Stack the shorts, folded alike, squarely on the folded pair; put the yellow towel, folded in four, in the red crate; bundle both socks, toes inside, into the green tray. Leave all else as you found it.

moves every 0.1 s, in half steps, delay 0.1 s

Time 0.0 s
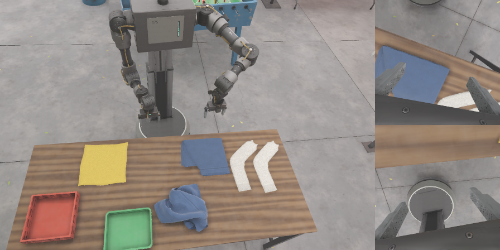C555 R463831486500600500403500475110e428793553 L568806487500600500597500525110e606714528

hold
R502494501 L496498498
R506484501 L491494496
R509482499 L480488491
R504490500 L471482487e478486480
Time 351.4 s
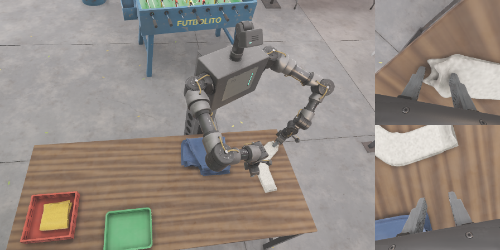C555 R620820396521598503513500401040e553728371 L685856466485599500432489428044e723744502

L500508500
hold
L500506500
L500504500
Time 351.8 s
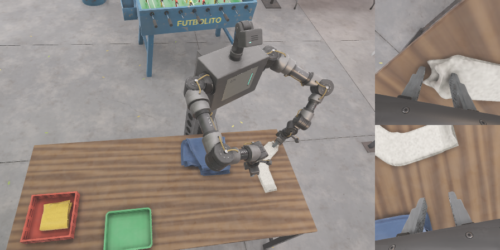C555 R619820396521598503513500401040e554728371 L685856466486599500432490428044e723745502

hold
hold
L500504500499500502494
L497504497499502502500
L493504495498502504489
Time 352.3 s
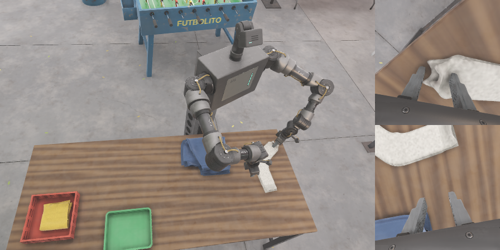C555 R619820396521598503513500401040e553728371 L685856466486599500432490428043e723745502

L491502490
R498500499 L492502492497500503494
L491502490
L493502495497500501493
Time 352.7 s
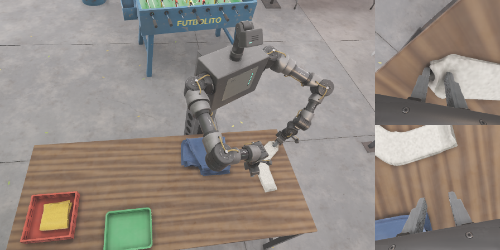C555 R620820396521598503513500401040e553728371 L684856465484599499431488428027e722745502

L495502496497500503500
L495502496498500504495
L495504496
L495504496499500502493
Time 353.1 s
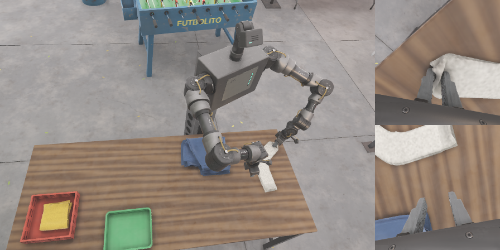C555 R619820396521598503513500401040e553728371 L683856464483598497432486428015e722745502

L493502495499500502493
L497504497500500500500
L498504499500500500495
hold
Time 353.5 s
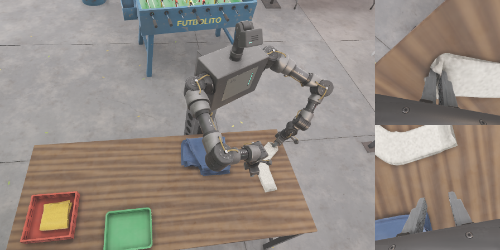C555 R619820396521598503513500401040e553728371 L682856463482598497432485429006e722746502

hold
L500504500
hold
hold
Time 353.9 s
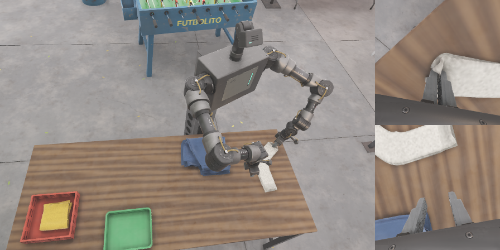C555 R619820396521598503513500401040e553728371 L682856463482598496432485429004e722746502

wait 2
L500498500503500499500
L498492499504502495500
L496480498507502494500
L495468496508502492500
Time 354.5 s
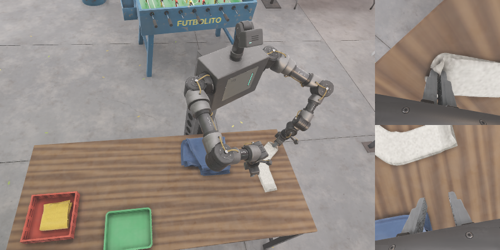C555 R620820396521598503513500401040e553728371 L682855463484599498431487429004e722745501

L489464489508502491500
L485466485508502491500
L483468484510500491500
L482470481510500491500
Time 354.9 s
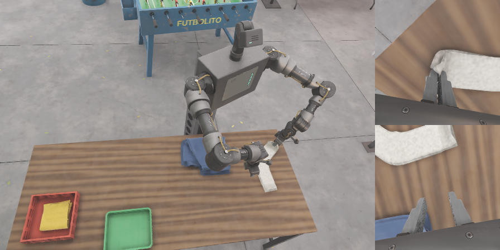C555 R619820396521598503513500401040e553728371 L680848460490599504430496429004e720741494

L480478481510500491500
L478486480511500489500
L478490480511500489500
L478490480508500491500
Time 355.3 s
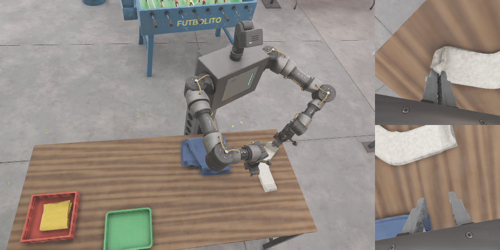C555 R620820396521598503513500401040e553728371 L675844456497599512430506429004e715738483

L485492485508500492500
L491496490
L495498496503500497500
hold
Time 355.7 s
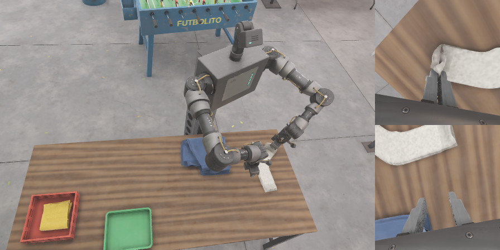C555 R619820396521598503513500401040e553728371 L672842453501599516430512429004e709738474

hold
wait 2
L497502497501500498500
L492506492503500497500
L483512484508500492500
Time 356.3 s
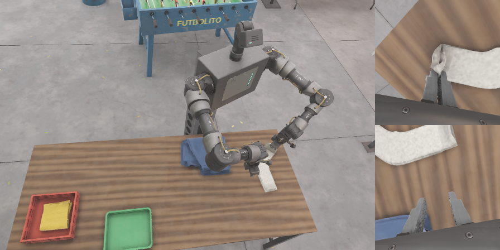C555 R619820396521598503513500401040e553728371 L672842453502599517430513430004e708738473

L477518477511500489500
L474524474512500488500
L474526474513500486500
L477530477512500488500
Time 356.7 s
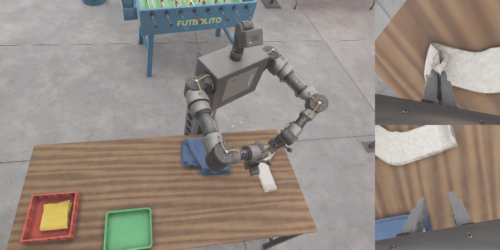C555 R619820396521598503513500401040e553728371 L668846449508597524431523431004e698742464

L478532480511500489500
L484524487508500492500
L489514491505500493500
L495506496
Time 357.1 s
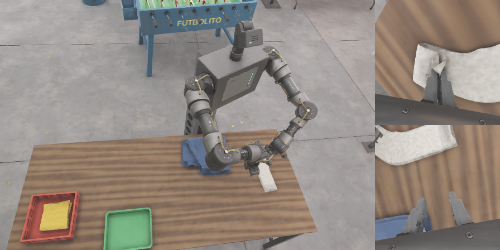C555 R619820396521598503513500401040e553728371 L664852445515594531434533433004e684748456

hold
hold
L500500500
hold
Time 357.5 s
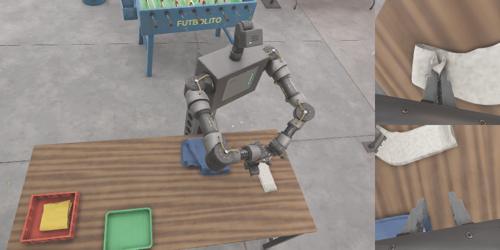C555 R619820396521598503513500401040e553728371 L663853444517593532434535433004e682748455

hold
L497500497496500505510e508492501
L494500493492500508520
L492500492490500509500
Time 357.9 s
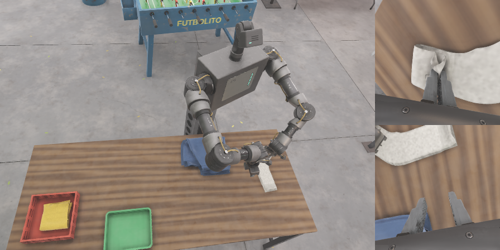C555 R619820396521598503513500401040e553728371 L663853443515594530433532433004e683748455

L491498492489500511523
L491498492489500511500
L489496489489500511500
L488498488492500509500
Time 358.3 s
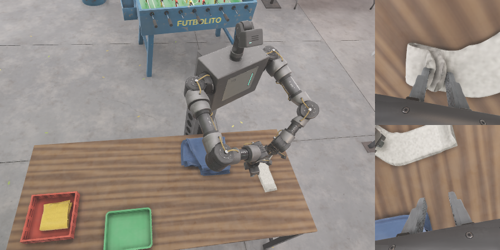C555 R619820396521598503513500401040e553728371 L661853442509597524432523431030e688746457

L486498487492500508500
L483498484493500506500
L482498481493500506500
L480498481492500508500
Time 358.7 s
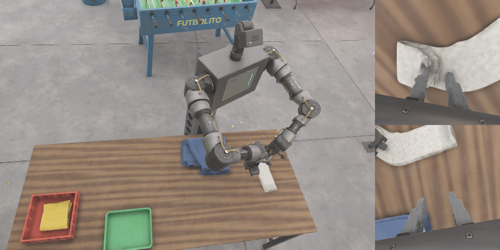C555 R619820396521598503513500401040e553728371 L658852438503598518431515430030e690746459

L482496481492500508500
L488496488
hold
hold
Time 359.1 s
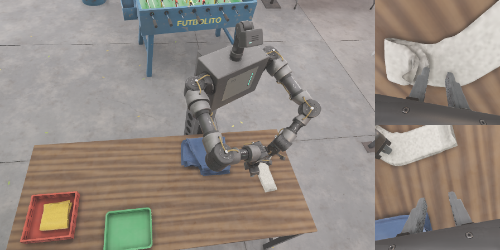C555 R619820396521598503513500401040e553728371 L655852435499599514430509429030e690746459

hold
L501492503499500502500
L503482503496500505505
L505470504492500508500
L511464511489500511506
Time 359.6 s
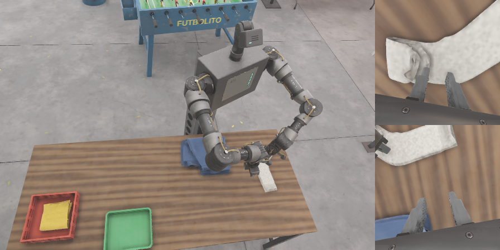C555 R619820396521598503513500401040e553728371 L655849436497599512430506429030e692745460

L520472524490498509500
L530488537492498508500
L537496542495498507500
L538498542495498507503
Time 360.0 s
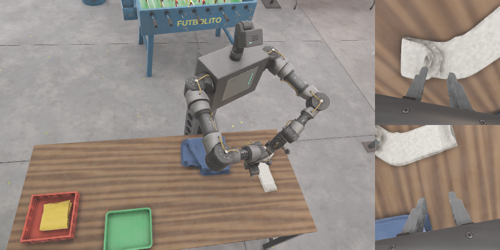C555 R619820396521598503513500401040e553728371 L659844441491599505430497428036e703742469

L538498542496498505500e546490554
L536500543496498505500
L532504537496498505500
L528512531496498505503
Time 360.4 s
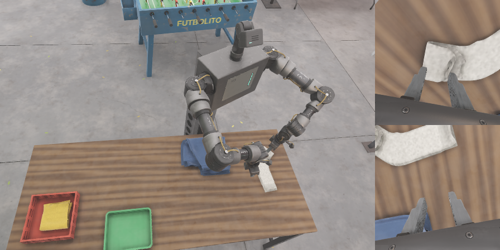C555 R619820396521598503513500401040e553728371 L667844450487599501432492427039e713740481

L517528520496498505500
L507542509496500505500
L500538500497500503500
L501526498497500501500
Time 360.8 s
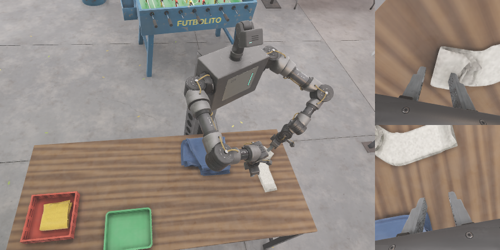C555 R620820396521598503513500401040e553728371 L670851454484599498433488427042e717744489

L500512500
hold
hold
hold
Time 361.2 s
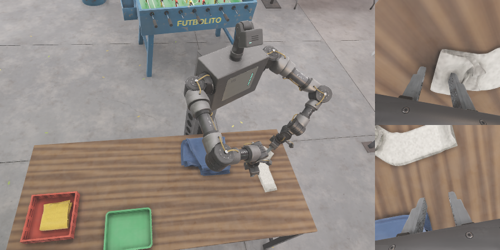C555 R619820396521598503513500401040e553728371 L670853453484599498433487427042e717747490

L501500498
L501508498
L500518500
L499520502
L499516502
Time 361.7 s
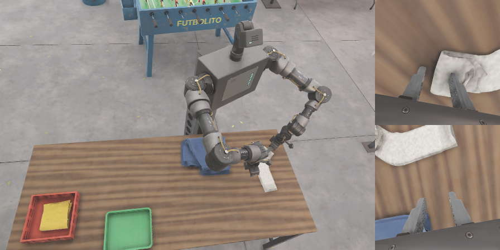C555 R619820396521598503513500401040e553728371 L670855453484599498433487427042e716748490

L500510500
hold
L500506500
hold
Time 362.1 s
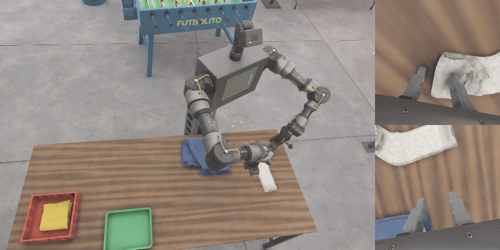C555 R619820396521598503513500401040e553728371 L670856453484599497433487427042e716749490

L500504500
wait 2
L498504499500500500494
L496504498499498502500
L493504495499498502488
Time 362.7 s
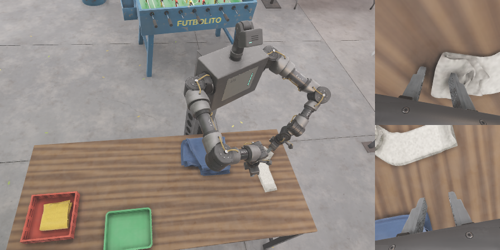C555 R619820396521598503513500401040e553728371 L670856453483599497433487427042e716749490

L495504496
L495504496499500502494
L493504495
L495504496499500502493
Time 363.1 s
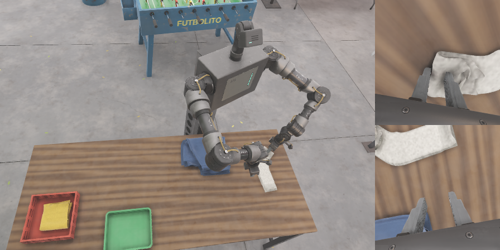C555 R619820396521598503513500401040e553728371 L669856452482598496433485427024e716749490

L495504496
L495504496499500502491
L493502495499500502491
L495504496500500500495
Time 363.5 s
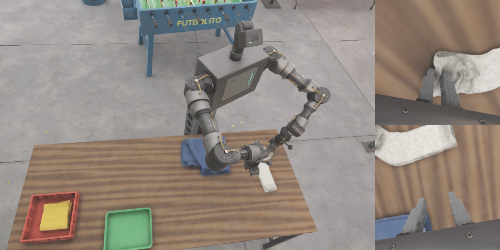C555 R619820396521598503513500401040e553728371 L668856451481598495433483427013e716749490

hold
hold
L498504499
hold
L498504499500500500490
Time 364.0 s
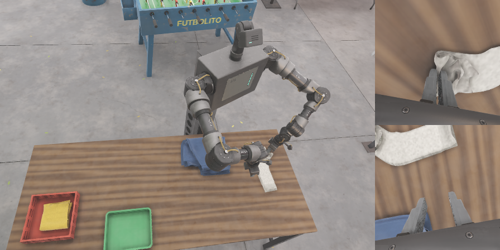C555 R619820396521598503513500401040e553728371 L668855450481598494434483427005e715750489

hold
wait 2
L499496497503500499500
L498484495505498498500
L494468489509494495500
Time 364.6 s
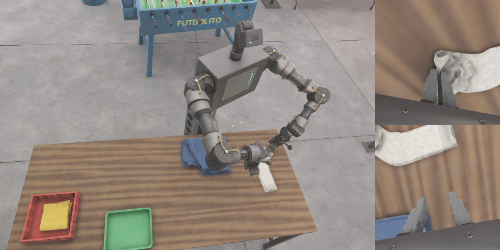C555 R619820396521598503513500401040e553728371 L668855450481598495434484427005e715749489

L491456485510490491500
L491456481512486492500
L490462476513482495500
L491466475512480497500
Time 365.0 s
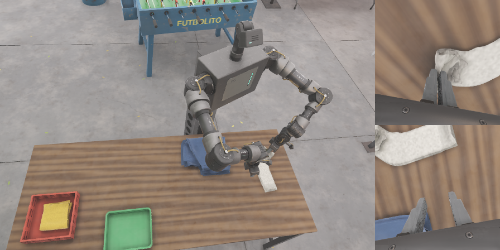C555 R619820396521598503513500401040e553728371 L666846447486599501439492421005e713744482

L492468473512480497500
L490476472512480497500
R500500500 L488482471512480498500
L488486471512480498500
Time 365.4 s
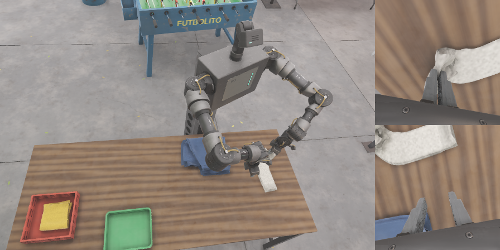C555 R620820396521598503513500401040e553728371 L664841441487599508452501412005e709741475

L488488471510480498500
L490490472509478499500
L491492475507480499500
L493494480505486498500
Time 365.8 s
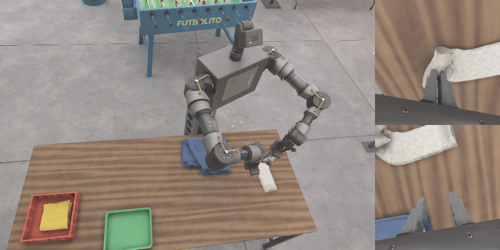C555 R619820396521598503513500401040e553728371 L662838435486598513466508406005e703740469

L495494487504492500500
hold
L499500497500498500500
hold
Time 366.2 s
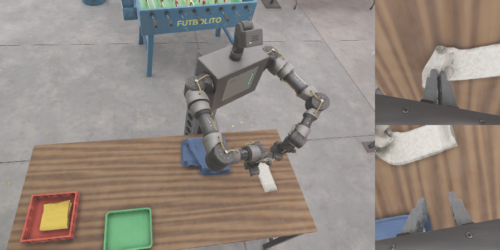C555 R619820396521598503513500401040e553728371 L661837432486598515471510405004e701740466

L500500500
hold
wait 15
L499500497502496501500
L497502492504492500500
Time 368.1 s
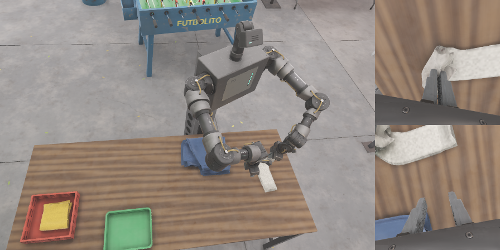C555 R619820396521598503513500401040e553728371 L661837432486598515471510405004e701740466

L494504482507488499500
L490506476508484497500
L489508474510480498500
L490508472510478498500
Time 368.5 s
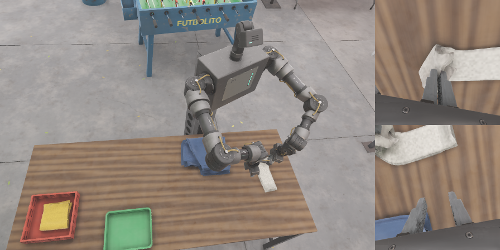C555 R620820396521598503513500401040e553728371 L660838430485597517478514403004e697741462

L490510472510478498500
L490512472510476498500
L489518474511476500500
L490524472509478499500
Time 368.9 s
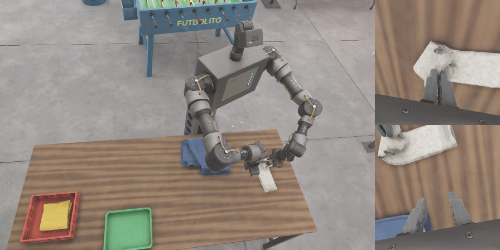C555 R620820396521598503513500401040e553728371 L658840423483596523496522403004e688744457

L491528475509480499500
L492526477509480499500
L494520484506484501500
L494512489503490499500
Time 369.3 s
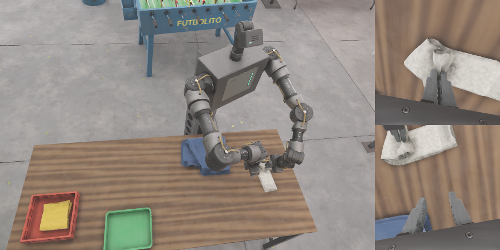C555 R619820396521598503513500401040e553728371 L656846418479594527511529405004e676749451

hold
L501502498500498500500
L500500500
hold
